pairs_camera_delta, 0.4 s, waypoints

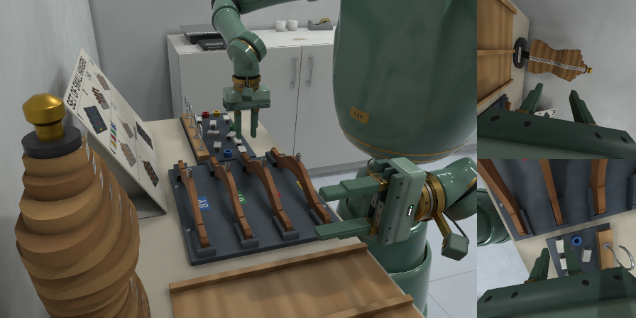R 20 -67 974, 0 88 48, -97 12 -21, 28. L 116 71 487, -96 13 -24, 0 -87 -49, 52. Base. Camera 487, 0 -87 -49

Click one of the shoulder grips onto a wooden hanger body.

R: position x=-8 y=+13 z=+22 rotation rx=+0.2 ry=+0.1 rz=+0.2 | L: position x=+0 y=+0 z=+0 rotation rx=+0.0 ry=-0.1 rz=+0.0 | base forward=+0 left=+0 turn_left=+0.0
